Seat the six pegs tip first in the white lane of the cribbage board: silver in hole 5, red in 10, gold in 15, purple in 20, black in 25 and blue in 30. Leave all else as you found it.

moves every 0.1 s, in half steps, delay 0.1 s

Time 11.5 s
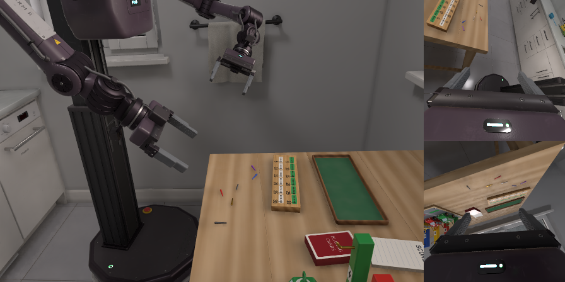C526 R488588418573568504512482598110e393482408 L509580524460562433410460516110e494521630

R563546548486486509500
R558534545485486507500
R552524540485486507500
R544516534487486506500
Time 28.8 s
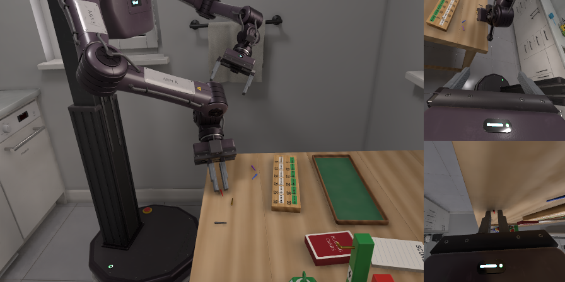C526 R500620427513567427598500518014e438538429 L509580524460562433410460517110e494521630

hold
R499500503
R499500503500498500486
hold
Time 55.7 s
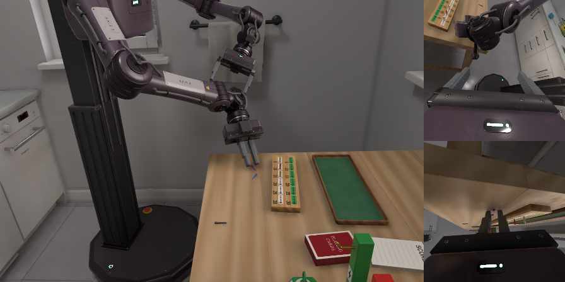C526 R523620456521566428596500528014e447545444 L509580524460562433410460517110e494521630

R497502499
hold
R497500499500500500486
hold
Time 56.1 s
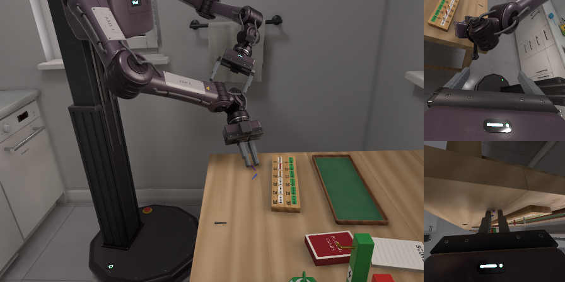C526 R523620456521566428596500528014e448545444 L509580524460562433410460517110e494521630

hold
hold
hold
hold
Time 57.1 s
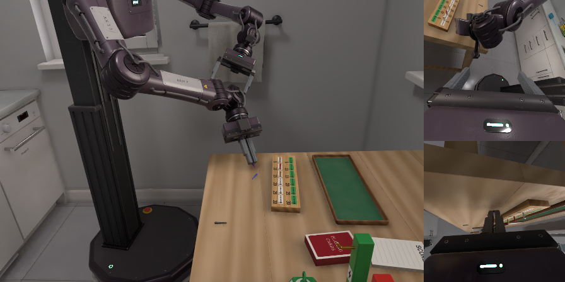C526 R523616457526569432596489525003e444544439 L509580524460562433410460517110e494521630

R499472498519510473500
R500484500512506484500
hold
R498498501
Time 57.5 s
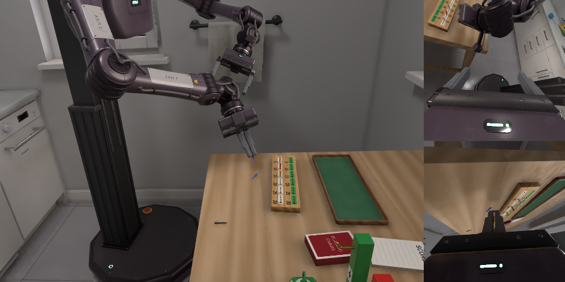C526 R523612456532572438594472517004e440543435 L509580524460562433410460516110e494521630

hold
R497496499501502497500
R499486496509508489500
R501476491519516480500
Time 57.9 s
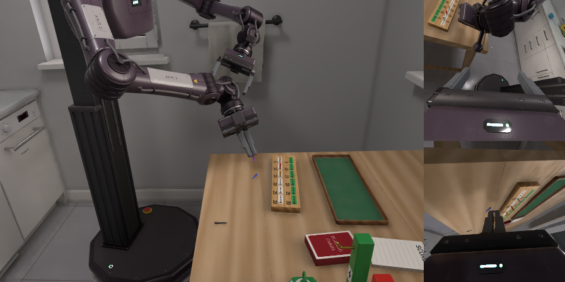C526 R523612456533572438594471517004e440543435 L509580524460562433410460517110e494521630

R504474484528528470500
R508478479539536463500
R511484474543538462500
R513486469543540464500
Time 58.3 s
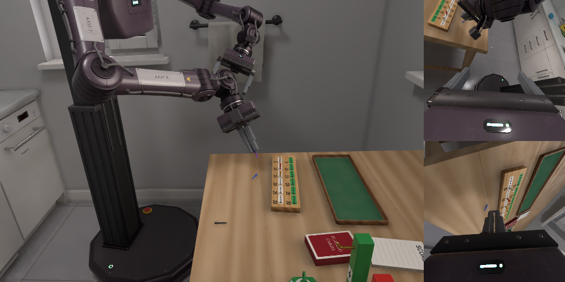C526 R525606453538578450585449485004e427546434 L509580524460562433410460517110e494521630

R516490464544542467500
R517494459544542472500
R518496457544544474500e469552595
R518496457545546476500e491548607
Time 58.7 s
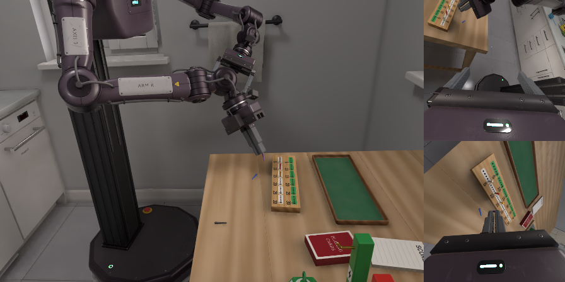C526 R529605445543583465560445442004e416557449 L509580524460562433410460516110e494521630

R516502455546548479500e516536606
R516504457547548483500
R515508460548550487500
R514514464547550490500
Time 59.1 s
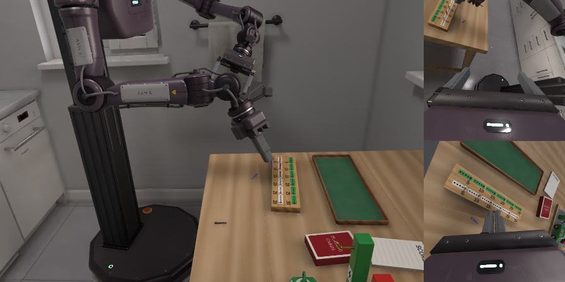C526 R533605436545587478530462413004e419562467 L509580524460562433410460517110e494521630

R512518471542546493500
R507518477537542497500
R505516484527530498500
R503514489515518500500
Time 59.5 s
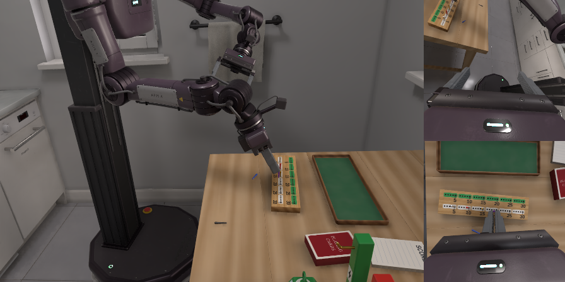C526 R536610429544590492492496400004e435561481 L509580524460562433410460517110e494521630

R500506494506508500500
hold
hold
R496502501
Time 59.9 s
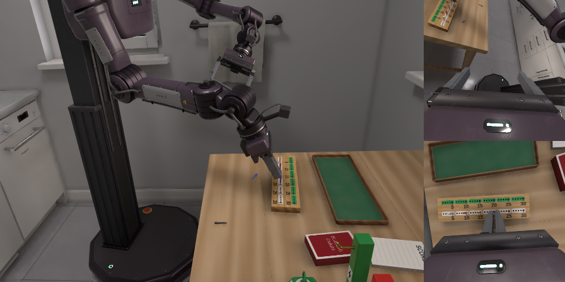C526 R536612428543590494486500401004e436560481 L509580524460562433410460517110e494521630

R496504499
R497504499
R498504501
R498506501
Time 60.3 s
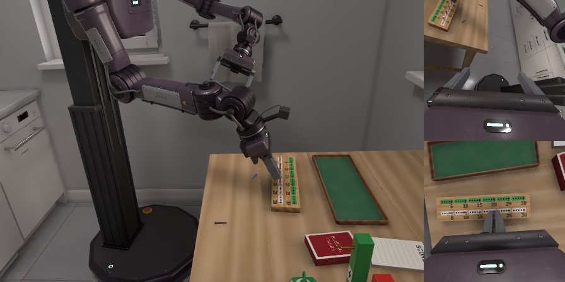C526 R536612428543590494486500401004e436560481 L509580524460562433410460517110e494521630

R498508501
hold
hold
hold
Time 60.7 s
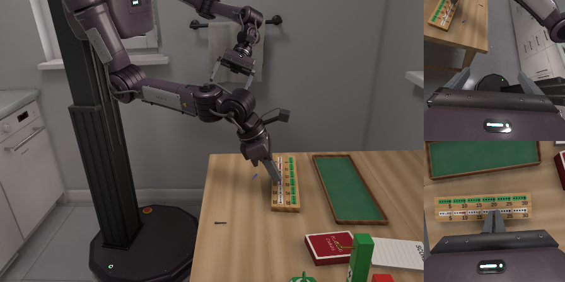C526 R536614428543590494487500401004e436560481 L509580524460562433410460517110e494521630

R498506501
R498512501
R498516501
R496518501
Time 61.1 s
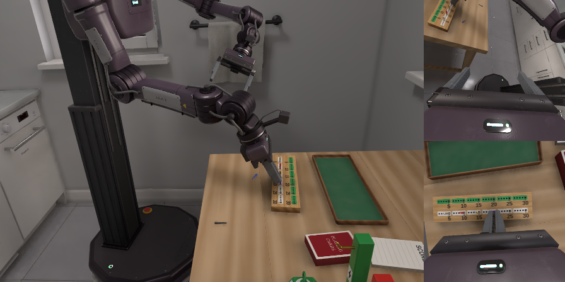C526 R536615428544590494487500401004e436560481 L509580524460562433410460517110e494521630

R496520499
R496522499
hold
R496520501
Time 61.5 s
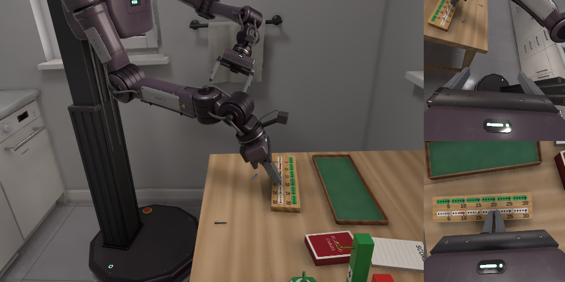C526 R536616428545589494487500401004e436560480 L509580524460562433410460517110e494521630

R496512501
R496504501
R496498501
R496492501
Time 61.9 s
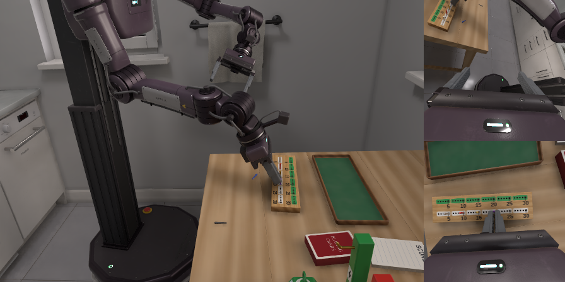C526 R536616428544590494486500401003e436560480 L509580524460562433410460517110e494521630

hold
hold
hold
hold
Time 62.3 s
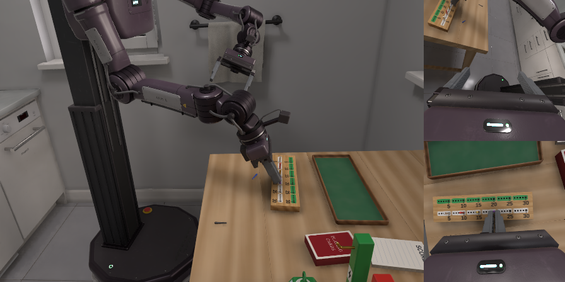C526 R536615428543590494487500401003e436560480 L509580524460562433410460517110e494521630

R499500498500500500510
R499502498500500500511
R498502501
hold
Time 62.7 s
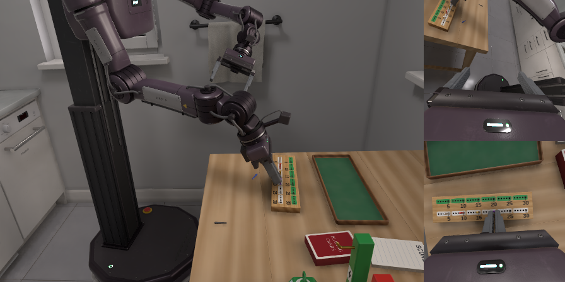C526 R536615428543590494487500401014e436560480 L509580524460562433410460517110e494521630

hold
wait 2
R498492501
R497486499499498498500
R496482499493486498500
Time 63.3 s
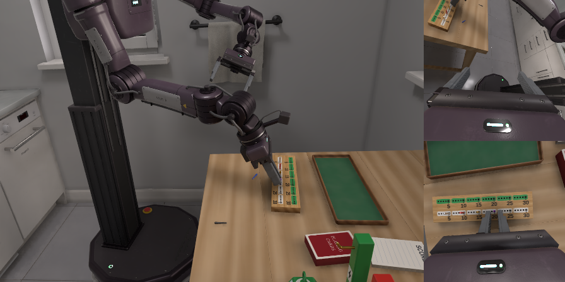C526 R536615428543590494487500401014e436560480 L509580524460562433410460517110e494521630

R493484498487472498500
R489484493478458496500
R484484488472446496500
R480486483470442497500
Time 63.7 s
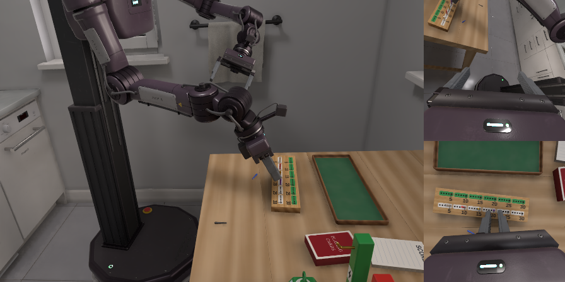C526 R535611427546588494512487402014e432561478 L509580524460562433410460517110e494521630

R478488482469440495500
R473490481467442495500
R471492480465442496500
R468494477465442494500e469502468
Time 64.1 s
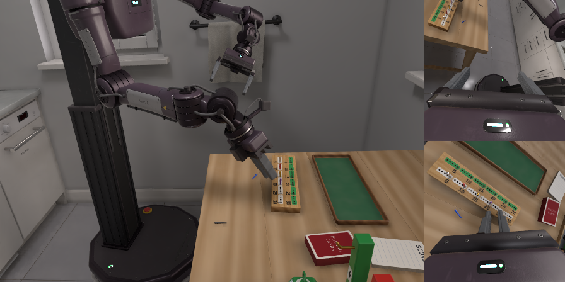C526 R531609424551586494547466419014e427562474 L509580524460562433410460517110e494521630

R466494473465444494500
R465496473465444496500
R462496472463446495500
R462498472463446495500
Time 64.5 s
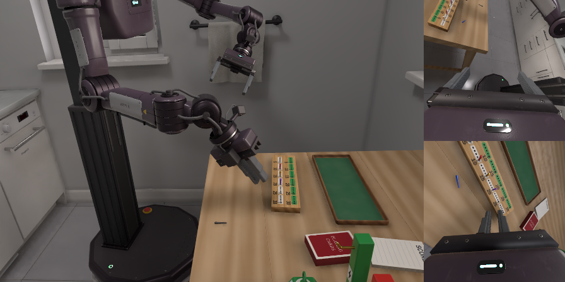C526 R523608417557582495575445464014e416562463 L509580524460562433410460517110e494521630

R462498472463446495500e455486455
R461498470461446495500e453484458
R460500473458448494500e452480458
R462500472458448494500e452478460
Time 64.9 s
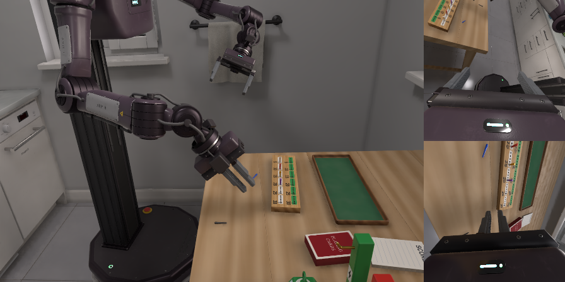C526 R515608412562579496579439508014e407559456 L509580524460562433410460516110e494521630

R462502472458448494500
R465506473458450494500
R466510477456450495500
R468514478454450493500
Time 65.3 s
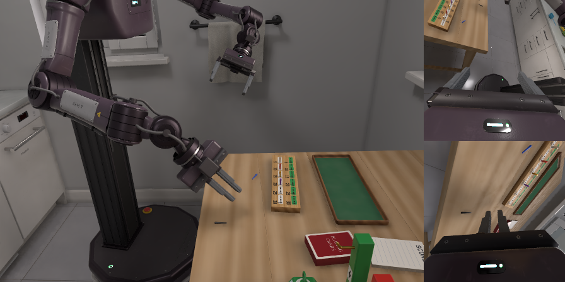C526 R507609405567574497563446556014e396554447 L509580524460562433410460517110e494521630

R470516478454452493500
R473516481454452493500e478476477
R476516484454454493500e483480480
R479518488456458495500e487480479
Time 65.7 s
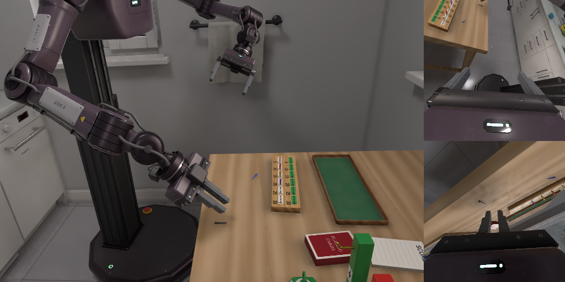C526 R501613400571570497533470589014e389547441 L509580524460562433410460516110e494521630

R482516491461462495500e492482480
R487512493472472496500
R492510496482484497500
R496504499491494499500
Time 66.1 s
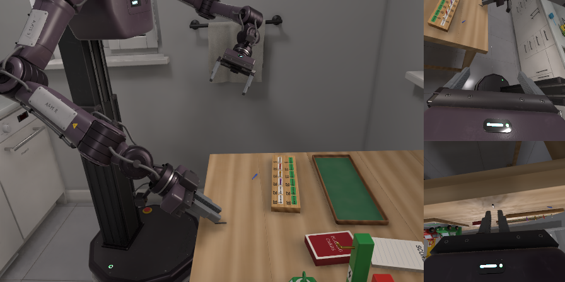C526 R498617398575567499505496600014e387544437 L509580524460562433410460516110e494521630

R499500503
hold
R499498503
hold
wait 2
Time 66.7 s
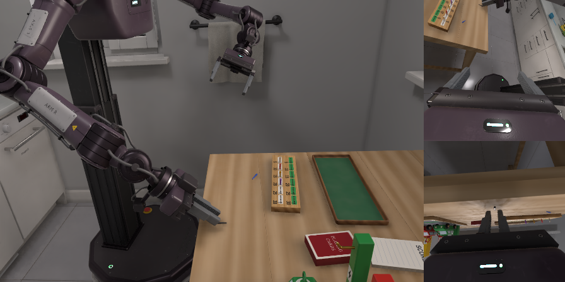C526 R497618397575566498503500600014e387543437 L509580524460562433410460516110e494521630

R499496504
hold
hold
hold
R499506503
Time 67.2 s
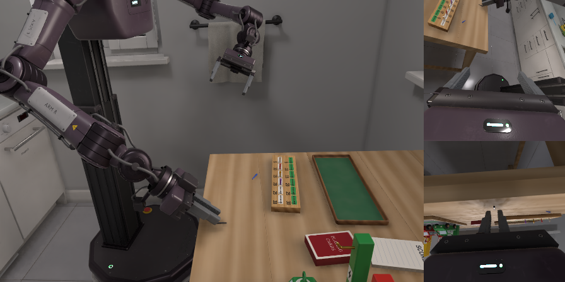C526 R497617397575566498503500600014e386543437 L509580524460562433410460516110e494521630

R499512504
R499510504499502498500
R498506501
R496504501
